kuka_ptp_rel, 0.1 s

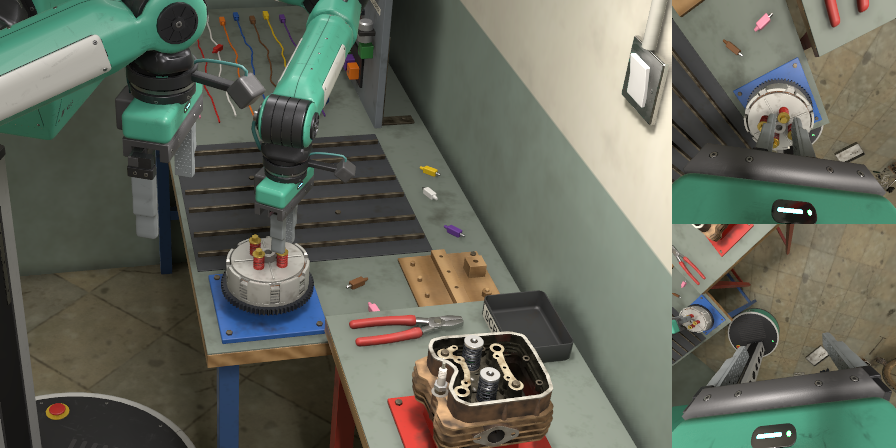R joints 156 82 -131 124 -70 105 -138, 394 -425 502, 0 0 -100, 0 -100 0, 110. L joints 68 25 -98 114 -116 83 80, 417 31 140, 0 -1 -100, -21 -98 1, 23. Torso joints 769. Base. Camera 728 -1354 1138, -14 82 -56, 98 20 5

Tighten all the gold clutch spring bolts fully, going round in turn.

L: PTP_REL {A1 -0.19, A2 -0.13, A3 -0.12, A4 -0.21, A5 -0.22, A6 -0.12, A7 0.01}
L: GRIP(17.4)
